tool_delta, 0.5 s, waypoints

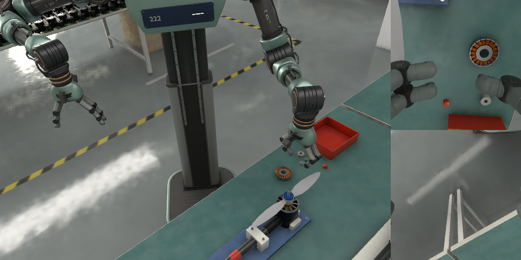R -431 574 783, 0 100 0, 100 0 4, 126, tips 0 -75 146, 12 74 147, -12 74 147. L 258 730 700, 0 100 0, -60 0 80, 35, tips 0 27 129, 12 -25 130, -12 -25 131. Base. Camera 868, -6 64 77, 100 10 0

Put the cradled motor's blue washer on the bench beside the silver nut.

R499500500 L615435475500500500500t500500500i500500500m500500500 B500500500
